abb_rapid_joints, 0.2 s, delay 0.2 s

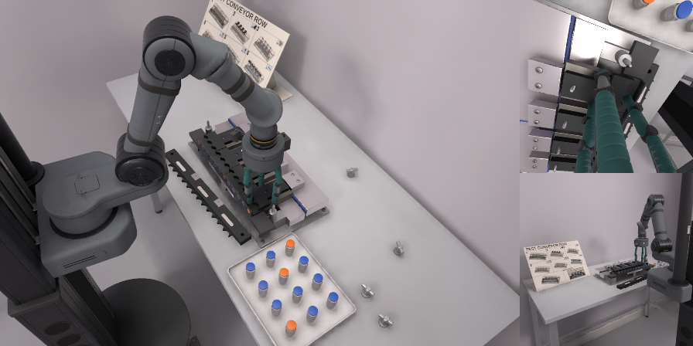R joints -3 17 14 126 -12 46 -5, 491 -56 903, 0 0 -100, -36 -93 0, 62. Torso joints 708. Base. Camera 209 -660 1746, 27 60 -75, 92 -40 1
MoveAbsJ [-3.5,17.1,14.4,125.8,-11.9,46.3,-4.9], vmax, fine, tool0;
g_MoveTo 61.7;
Set_torso [708.3];
Set_base [0.0,0.0,0.0];

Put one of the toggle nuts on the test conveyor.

MoveAbsJ [-2.6,13.9,15.8,112.3,-15.4,59.1,-7.7], vmax, fine, tool0;
g_MoveTo 33.7;
